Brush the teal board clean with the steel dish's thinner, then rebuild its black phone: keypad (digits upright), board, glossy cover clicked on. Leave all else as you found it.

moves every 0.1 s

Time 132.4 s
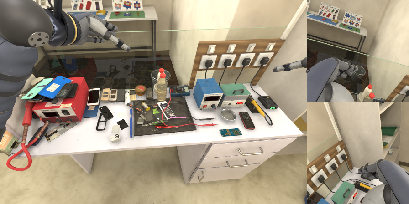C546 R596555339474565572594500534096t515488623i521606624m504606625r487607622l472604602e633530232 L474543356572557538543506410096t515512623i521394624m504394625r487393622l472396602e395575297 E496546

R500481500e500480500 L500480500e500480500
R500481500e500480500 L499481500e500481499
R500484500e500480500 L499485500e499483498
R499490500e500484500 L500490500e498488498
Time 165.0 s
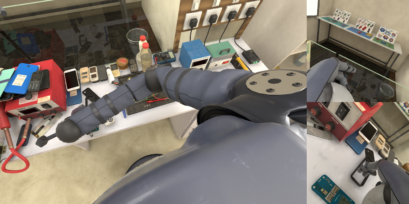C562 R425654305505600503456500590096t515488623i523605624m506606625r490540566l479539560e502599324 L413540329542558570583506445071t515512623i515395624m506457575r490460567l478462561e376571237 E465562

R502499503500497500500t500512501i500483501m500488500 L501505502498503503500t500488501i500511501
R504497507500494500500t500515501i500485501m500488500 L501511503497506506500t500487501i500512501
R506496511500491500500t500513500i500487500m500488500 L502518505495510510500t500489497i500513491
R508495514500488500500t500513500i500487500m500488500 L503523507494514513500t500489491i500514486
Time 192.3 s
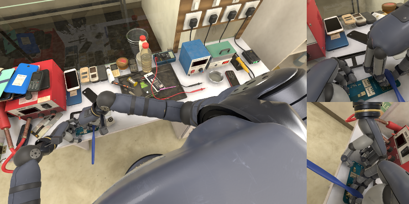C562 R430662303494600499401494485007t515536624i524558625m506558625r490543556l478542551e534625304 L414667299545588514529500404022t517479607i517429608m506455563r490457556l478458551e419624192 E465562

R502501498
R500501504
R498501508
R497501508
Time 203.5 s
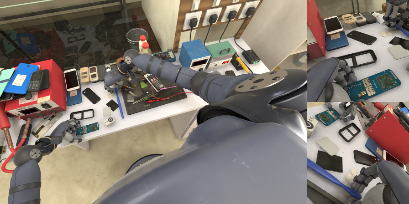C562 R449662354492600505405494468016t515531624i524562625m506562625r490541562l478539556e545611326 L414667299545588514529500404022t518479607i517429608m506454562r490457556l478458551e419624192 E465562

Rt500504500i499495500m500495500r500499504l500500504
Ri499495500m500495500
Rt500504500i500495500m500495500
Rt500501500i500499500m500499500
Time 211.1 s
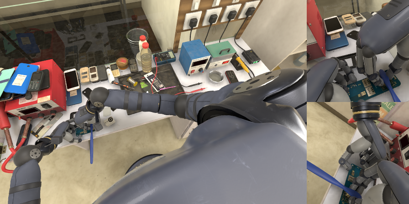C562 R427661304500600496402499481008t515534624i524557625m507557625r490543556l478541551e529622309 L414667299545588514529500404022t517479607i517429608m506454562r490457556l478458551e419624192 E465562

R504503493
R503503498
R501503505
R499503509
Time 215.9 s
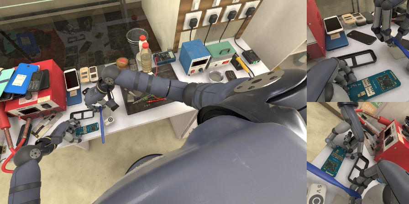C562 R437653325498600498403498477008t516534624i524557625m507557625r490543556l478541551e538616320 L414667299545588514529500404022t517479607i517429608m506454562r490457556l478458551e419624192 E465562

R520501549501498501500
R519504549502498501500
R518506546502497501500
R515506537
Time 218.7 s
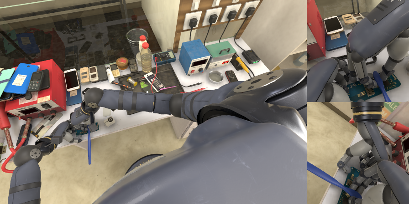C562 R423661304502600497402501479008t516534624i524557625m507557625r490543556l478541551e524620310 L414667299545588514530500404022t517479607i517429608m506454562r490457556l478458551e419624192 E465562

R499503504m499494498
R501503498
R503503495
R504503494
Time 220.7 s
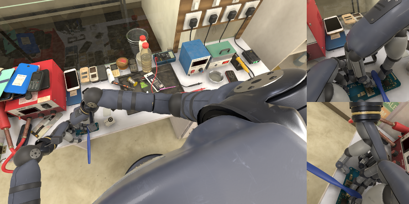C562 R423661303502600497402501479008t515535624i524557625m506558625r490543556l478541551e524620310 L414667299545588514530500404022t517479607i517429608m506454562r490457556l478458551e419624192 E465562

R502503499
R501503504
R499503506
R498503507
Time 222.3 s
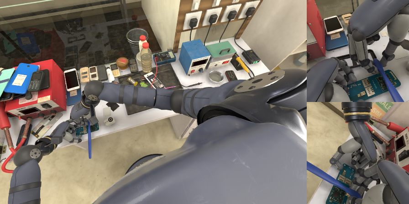C562 R426656310502600498402502478008t515535624i524557625m506558625r490543556l478541551e526618314 L414667299545588514529500404022t517479607i517429608m506454562r490457556l478458551e420624192 E465562

R524491545501497502500
R525494547500497502500
R525498548500497502500
R525501549501497502500
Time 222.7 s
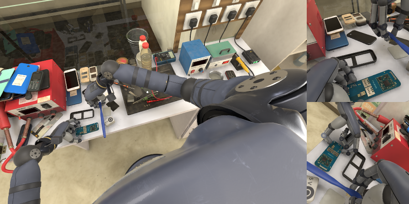C562 R436653331499600499404498474008t515535624i524557625m506558625r490543556l478541551e536613323 L414667299545588514529500404022t517479607i517429608m506454562r490457556l478458551e419624192 E465562

R525504548501497502500
R524507546501498501500
R520507537501498501500
R514505526
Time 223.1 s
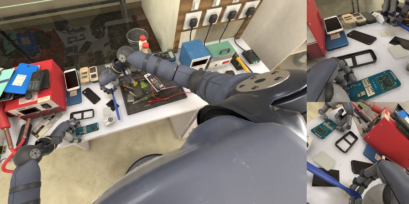C562 R447656350496600501405496470008t515535624i524557625m506558626r490543556l478541551e543609328 L414667299545588514529500404022t517479607i517429608m506454562r490457556l478458551e419624192 E465562

R507503514
hold
hold
hold
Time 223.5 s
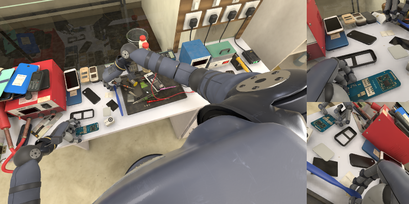C562 R448656354496600501405496470008t515535624i524557625m506558626r490543556l478541551e543609329 L414667299545588514529500404022t517479607i517429608m506454562r490457556l478458551e419624192 E465562

hold
hold
R500505500 Lt500495498i501505499
R500509500t503519493i497490496m500492496 Lt500499500i500501500
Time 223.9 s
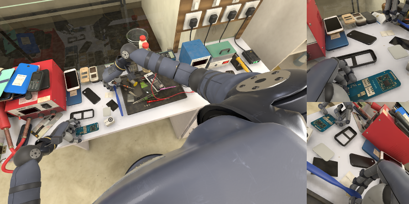C562 R448657354496600501405496470008t515535624i524557625m506558626r490543556l478541551e543609329 L414667299545588514529500404022t517479607i517429608m506454562r490457556l478458551e419624192 E465562

R500511500 Lt500502500i500499500
R500510500 Lt499503500i499497500
R500508500 L500497500t498504500i499495500
R500505500 L500492500t497505501i499494500m500501503r500501502l500501501
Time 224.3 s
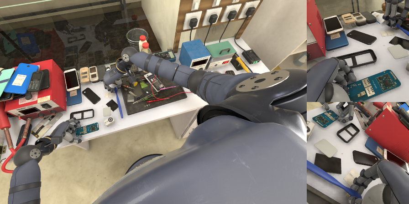C562 R448661354496600501405496470008t515535624i523557625m507558625r490543556l478541551e542610328 L414667299545588514529500404026t516482607i516426608m506454562r490457556l478458551e419624192 E465562

L501488501501502502500t500503500m500502507r500500504l501502505
R500500500 L503486503502505504500i500498500m500502507r500501504l500501504
L506488505504509506500t501500500m500501507r500503504l501502504
L508492507505512508500m500500505r500502504l501501504
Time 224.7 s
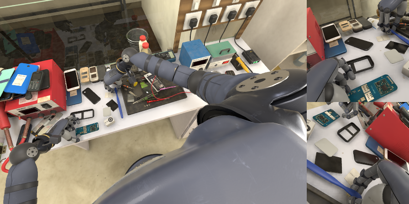C562 R448662354496600501405496470008t515535624i523557625m507558625r490543556l478541551e542610328 L416662300541590513522505403030t516484607i516422608m506457570r490459561l478460555e417623192 E465562

L509494508506513509500r500502504l501501504
L510495508506514509500r500500502
L510496508506514510500m500500501r500500502
L510497507506514510500
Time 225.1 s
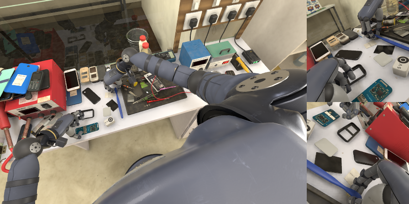C562 R448662354496600501405496470008t515535624i523557625m507558625r490543556l478541551e542610328 L419660304530594514500515401030t516484607i516422608m506457574r490460564l479461559e414622194 E465562

L510497507506514510500l500500501
L509497508506514510500r500500501
L509497508506514510500
L510497507506514510500
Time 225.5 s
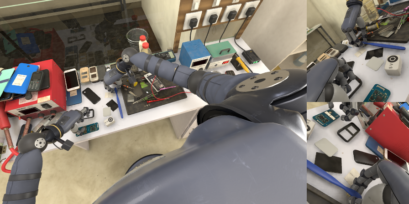C562 R448662354496600501405496470008t515535624i523557625m507558625r490543556l478541551e542610328 L423658307518597518475522406030t516484607i516422608m506457574r490460566l479461560e411621198 E465562

L511498507506514509500
L510498508506514509500
L509498508506514510500
L510499507506514510500
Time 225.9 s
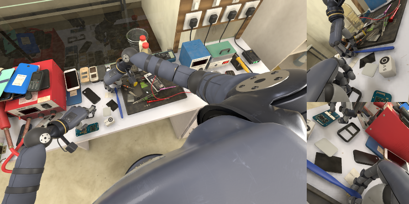C562 R448662354496600501405496470008t515535624i523557625m507558625r490543556l478541551e542610328 L427658311508597524452524416030t516484607i516422608m506457574r490460566l479461560e408620201 E465562

L510500507506514509500
L510500507506514509500
L510500508506513510500
L510500508506513510500
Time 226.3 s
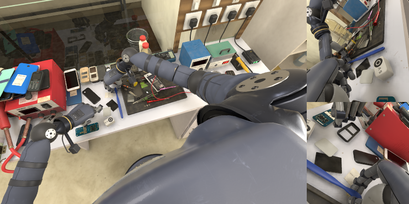C562 R448662354496600501405496470008t515535624i523557625m507558625r490543556l478541551e542610328 L431658314499595532432523431030t516484607i516422608m506457574r490460566l479461560e406619206 E465562

L510500507506514510500
L510501507506514510500
L509502507506514510500
L509502507506514510500e500499511
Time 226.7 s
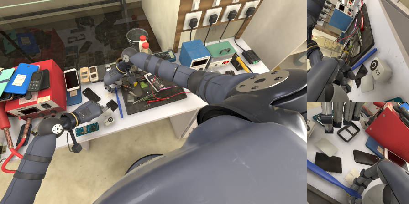C562 R448662354496600501405496470008t515535624i523557625m507558625r490543556l478541551e542610328 L435658318492591542415516449030t516484607i516422608m506457574r490460566l479461560e404618210 E465562

Rt502519493i499491497m499493497 L509502507506514509500
L510502507506514509500
L508502506505513509500
L507502506505512509500
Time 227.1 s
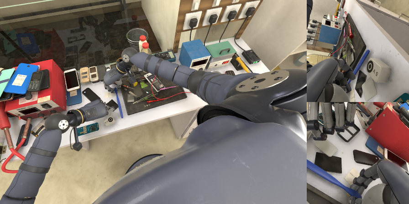C562 R448662354496600501405496470008t515535624i524558626m506558625r490543556l478541551e542610327 L439659321489585551405506469030t516484607i516422608m506457574r490460566l479461560e404617215 E465562

L506502505504510507500
L504501503502506504500
L502501501501503502500
hold
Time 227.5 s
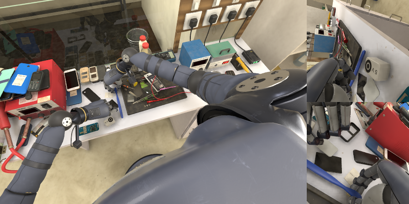C562 R448662354496600501405496470008t515535624i524558626m506558625r490543556l478541551e542610327 L441659323488582556402500480030t516484607i516422608m506457574r490460566l479461560e403616218 E465562

hold
Rt501514495i498493497m500495498 L500505500
Rt500505498i499497499m500498499 L500511500
Rt500499500i500501500m500501500 L500515500
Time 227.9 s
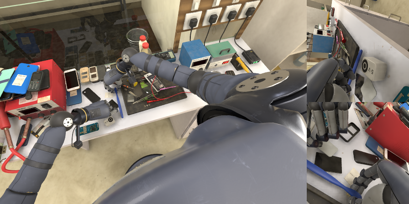C562 R448662354496600501405496470009t515534624i523558625m507558625r490543556l478541551e542610327 L441662323488582556402500480030t516484607i516422608m506457574r490460566l479461560e404617218 E465562

R500499500t500498500i501502500m500502500 L500515500
R500496500t500497500i500504500m500503500 L500511500
R500492500t500497500m500503500 L500506500500499499500
R502487497500501502500i500503500m500503500
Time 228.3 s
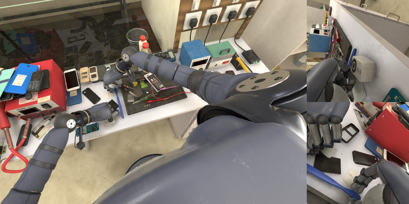C562 R448660354496600501405496469015t515531624i524561625m507561625r490543556l478541551e542610328 L441667323489582556402501479030t516484607i516422608m506457574r490460566l479461560e405618218 E465562

R505483494500503504500t500499500i500502500r500498503l501498503 L500501499
R511482488499505507500r500498507l500498505
R516484482499507510500r500498506l500499504
R519486477499509512500r500500502l500500502
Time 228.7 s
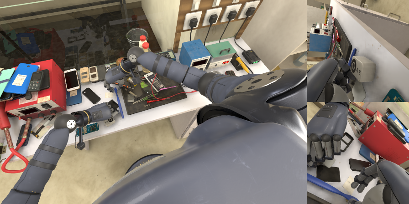C562 R452653349486599501404486477018t515530624i524563625m507563625r490540562l478540555e554611325 L441667323489582556402501479030t515484607i516422608m506457574r490460566l479461560e405618218 E465562

R520488474499510513500r500500502l500500502e543510472 L500501500t502500500
R520489473499510514500r500500502e542509468
R521491473499510514500
R522493473498510514500r500500502l501500502
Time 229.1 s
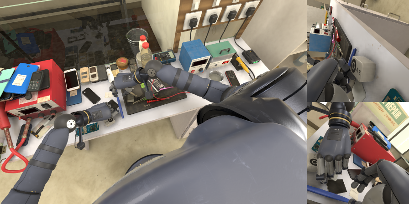C562 R461647337466594503406466492018t515530624i524563625m507563625r490540564l478539557e573614311 L441666323489582556402501479029t515484607i516422608m506457574r490460566l479461560e405618218 E465562

R522494473498510514500r500500502
R521496472499510513500
R521498471499510513500l500500501
R521500472499509513500 Lt503500499
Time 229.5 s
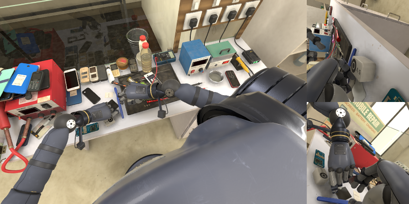C562 R470645325448585508415448506018t515530624i524563625m507563625r490540566l479539559e590613294 L441666323489582556402501479029t515484607i516422608m506457574r490460566l479461560e405618218 E465562

R519501475499509512500
R514502482500507509500
R509502488500504506500 Lt502501500
R504501494499502503500 Lt501502500
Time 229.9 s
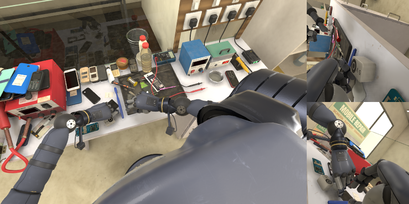C562 R476644317437577514425436515018t515530624i524563625m507563625r490540566l478539559e599606288 L441666324489582556402501479029t517483607i516422608m506457574r490460566l479461560e405618218 E465562

hold
R500500500500500500500
hold
hold
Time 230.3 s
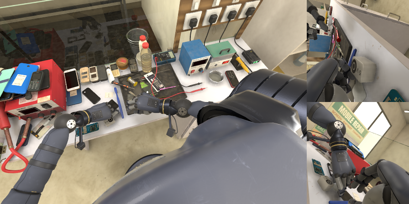C562 R476645316437576514425436516018t515530624i524563625m507563625r490540566l478539559e600606288 L441666323489582556402501479029t517484607i516422608m506457574r490460566l479461560e405618218 E465562

Lt500497500i500504500
Lt500495500i500505500
Li500505500
Lt501496500i501505500
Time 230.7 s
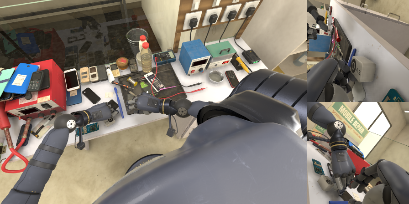C562 R476645316437577514425436516018t515530624i524563625m507563625r490540566l478539559e600606288 L441667323489582556402501479024t516480607i516426608m506457574r490460566l479461560e405618218 E465562

Lt501497500i501505500
Li501505500
Li501505500
Lt500501499i500502499
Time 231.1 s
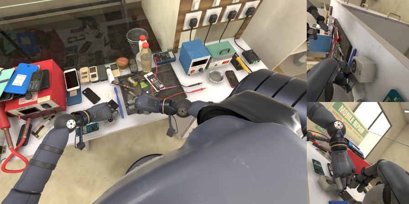C562 R476645316437576514425436516018t515530624i524563625m507563625r490540566l478539559e600606288 L441666323489582556402501479020t516479607i517430608m506457574r490460566l479461560e405618218 E465562

Lt500498499i500504498m500500497r500499498l500499498
Lt500497499r500500497l501500497
Lt501495499i501505499m500500497l501500497
L500498500t500496499m500500497r500500497l501500497
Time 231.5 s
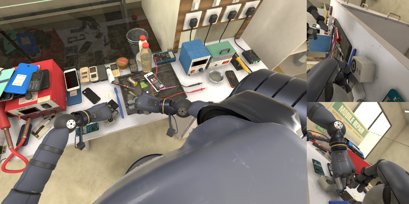C562 R476645316437577514425436516018t515530624i524563625m507563625r490540566l478539559e600606288 L441666323489582556402501479020t516478606i517430608m506457571r491460563l479461557e405618218 E465562

L500495500m500500497r500500497
L499491501499498499500t500497499m500500497l500500498
L498488500498496498500t500499499i501504498m500500497r500500497l500500498
L496488500496492497500m500499498r499499498l500499499
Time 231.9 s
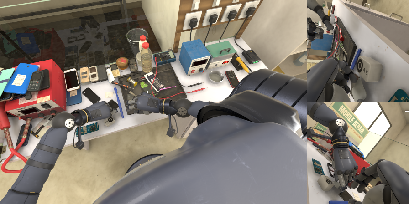C562 R476645316437577514425436516018t515530624i524563625m507563625r490540566l478539559e600606288 L441663323488583554403502476020t517478607i517430608m506457567r491460560l479461554e404617217 E465562

L495489501493488495500r499498499
L495490501492487493500i500503499m500500501
L494490501492486493500
L493490501492485494500
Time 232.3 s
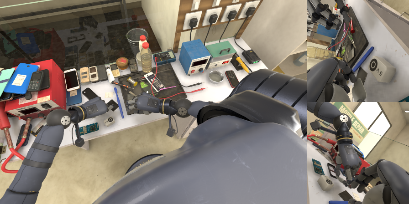C562 R476645316437577514425436516018t515530624i524563625m507563625r490540566l478539559e600606288 L438659323487590542410507457020t517478607i517430608m506456567r490459559l479460554e405618218 E465562

L493491500492485494500m500500501r500500501l500500501
L493492500492486493500
L492492501492486493500
L492492501492485494500
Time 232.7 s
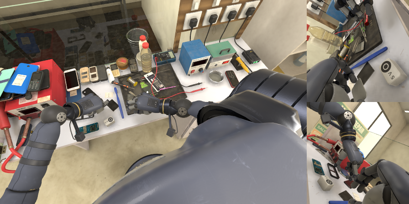C562 R476645316437577514425436516018t515530624i524563625m507563625r490540566l478539559e600606288 L435655323489596527423509437020t517478607i517430608m506456568r490459560l478460555e406618219 E465562

L491492501492485494500
L491493500492485493500
L491493500492485493500
L491494500492486494500
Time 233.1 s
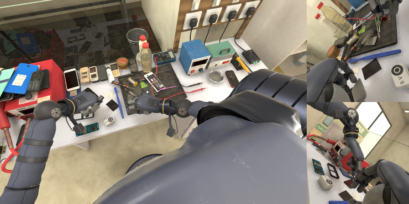C562 R476645316437577514425436516018t515530624i524563625m507563625r490540566l478539559e600606288 L431652322494599513440507420020t517478607i517430608m506456568r490459560l478460555e408618221 E465562

L490494501492486494500
L490495500493486494500e505502505
L491495500493487494500
L494497500495491496500
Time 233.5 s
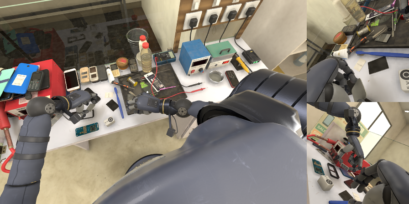C562 R476645316437577514425436516018t515530624i524563625m507563625r490540566l478539559e600606288 L427650322503600501459502409020t517478607i517430608m506456568r490459560l478460555e409619223 E465562

L495498500497494498500
L497499500498497499500
hold
L500500500500500500500
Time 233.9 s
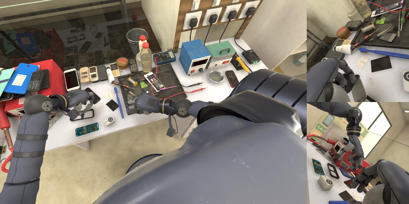C562 R476645316437577514425436516018t515530624i524563625m507563625r490540566l478539559e600606288 L426649322505600498464500407020t517478607i517430608m506456568r490459560l478460555e409619224 E465562

hold
hold
L500501499500498502500
L499503499500496504500
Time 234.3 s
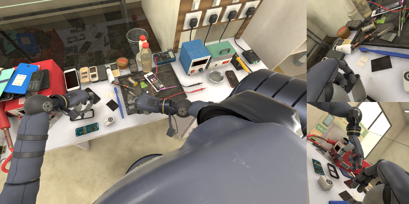C562 R476645316437577514425436516018t515530624i524563625m507563625r490540566l478539559e600606288 L426649322504600498466499406020t517478607i517430608m506456568r490459560l478460555e409619224 E465562

L497505499500493508500
L496506499501490511500t499499499i501504499
L496507499501488513500
L496508499501488514500
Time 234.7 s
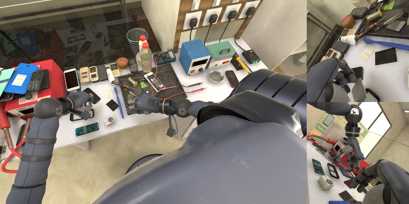C562 R476645316437577514425436516018t515530624i524563625m507563625r490540566l478539559e600606288 L424652321489599498480496402020t517478606i517430608m506456568r490459560l478460555e412621222 E465562

L495508500501488514500
L496509500500487514500
L497510499500487514500t499498499i500505498m500500499r500500499l500500499
L496510499501488514500t499497499m500500498
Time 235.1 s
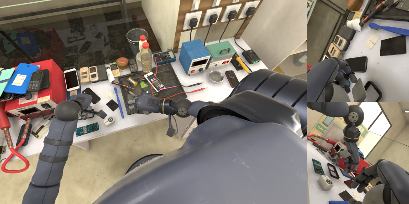C562 R476645316437577514425436516018t515530624i524563625m507563625r490540566l478539559e600606288 L421656321469595495500495400020t516478606i517430608m506456568r490459560l478460555e419624223 E465562

L496510499501488513500t499498499
L497509500500489512500i501504498r500499499
L498506500500492510500i501505498
L499504500500495507500t500499499i501504499m500500501
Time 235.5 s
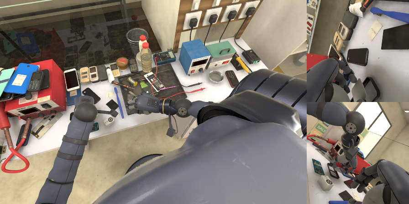C562 R476645316437577514425436516018t515530624i524563625m507563625r490540566l478539559e600606288 L419660321454588489517497401020t516478607i517430608m506456566r490458559l478460554e425626225 E465562

Lr500500501
Lr500501501
Lt499499499m500500501l501500501
hold
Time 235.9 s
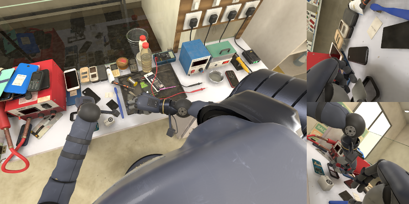C562 R476645316437577514425436516018t515530624i524563625m507563625r490540566l478539559e600606288 L419660321452587488519497402020t516479607i517430608m506456567r490459560l478460554e426626225 E465562

L500501500
L500504500
L500508500
L500509500
